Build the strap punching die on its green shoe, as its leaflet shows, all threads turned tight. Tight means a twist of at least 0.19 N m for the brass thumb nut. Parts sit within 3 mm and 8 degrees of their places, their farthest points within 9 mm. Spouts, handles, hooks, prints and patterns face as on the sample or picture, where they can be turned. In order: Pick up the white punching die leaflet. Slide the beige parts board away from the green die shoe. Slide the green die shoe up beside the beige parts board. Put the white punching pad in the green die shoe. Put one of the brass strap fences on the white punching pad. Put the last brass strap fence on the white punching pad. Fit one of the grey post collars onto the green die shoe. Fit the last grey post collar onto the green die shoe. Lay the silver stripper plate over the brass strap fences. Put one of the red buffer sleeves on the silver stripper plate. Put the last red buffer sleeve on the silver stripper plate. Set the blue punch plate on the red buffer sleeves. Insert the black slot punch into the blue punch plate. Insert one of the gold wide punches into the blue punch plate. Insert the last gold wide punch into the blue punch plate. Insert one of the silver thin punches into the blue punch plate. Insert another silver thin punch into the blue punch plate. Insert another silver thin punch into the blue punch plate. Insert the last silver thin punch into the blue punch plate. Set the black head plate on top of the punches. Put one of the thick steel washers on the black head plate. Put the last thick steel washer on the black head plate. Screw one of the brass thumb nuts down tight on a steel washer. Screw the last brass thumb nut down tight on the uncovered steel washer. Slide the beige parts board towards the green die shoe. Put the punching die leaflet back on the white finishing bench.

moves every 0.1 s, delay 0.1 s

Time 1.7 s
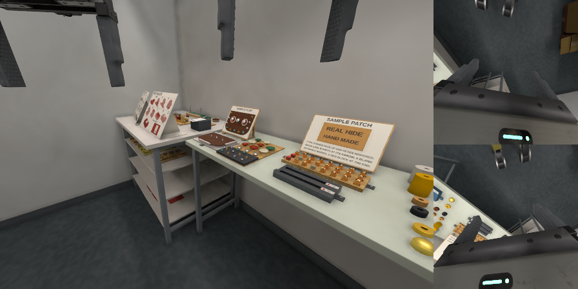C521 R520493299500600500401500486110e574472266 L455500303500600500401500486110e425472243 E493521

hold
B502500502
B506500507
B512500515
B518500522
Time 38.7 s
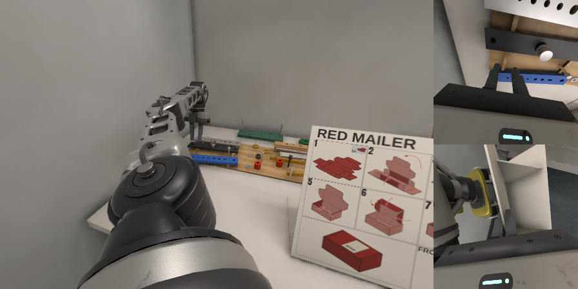C529 R558558215445582519583550526002e577504134 L477584410493597479595500468027e467535351 E574529

L498519496
L499516496
L499514497
L499514497
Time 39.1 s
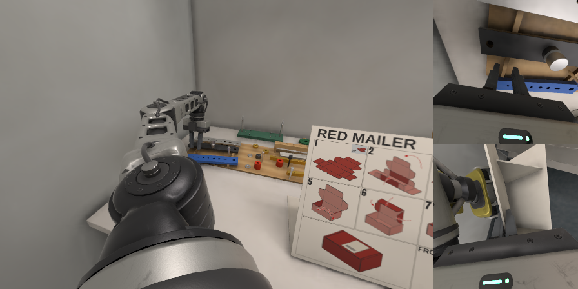C529 R558558215445582519583550526002e577504134 L476592408493597479595500468027e463537350 E574529

L499511497
L499506498
hold
hold
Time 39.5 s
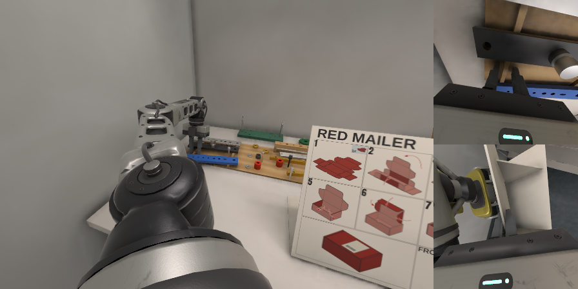C529 R558558215445582519583550526002e577504134 L476597407493597479595500468027e462537349 E574529

L500500500500499500473
hold
hold
hold
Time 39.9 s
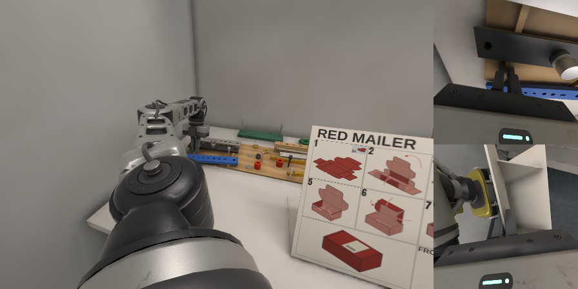C529 R558558215445582519583550526002e577504134 L476597407493597479595500469009e462537349 E574529

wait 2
L500500500
L500500499
L499500497
L497500495500499500500
L496500492
L494500490499498500500
L493499488499497500500
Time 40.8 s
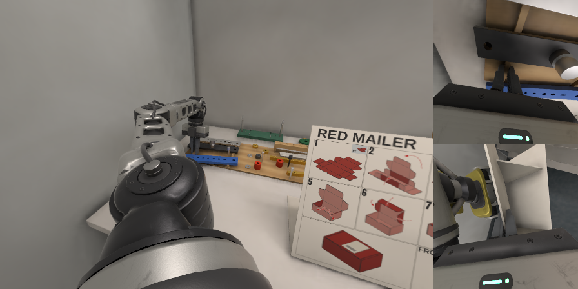C529 R558558215445582519583550526002e577504134 L475597406493598479595500470009e459537348 E574529

L492499487499497500500
L491499486499497500500
L490499486499497500500
L490499486499497501500
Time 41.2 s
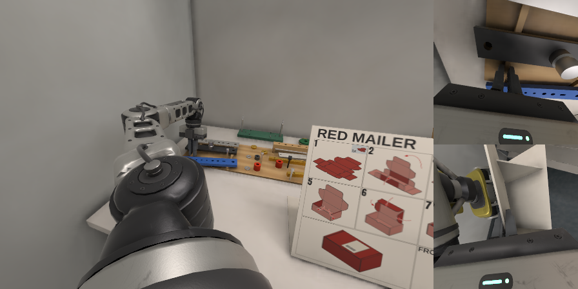C529 R558558215445582519583550526002e577504134 L473597401494598479596500473009e453538345 E574529

L489499486499496501500e485506490
L489499485499496501500e485507490
L489499485499496501500e486503491
L490499486499497501500
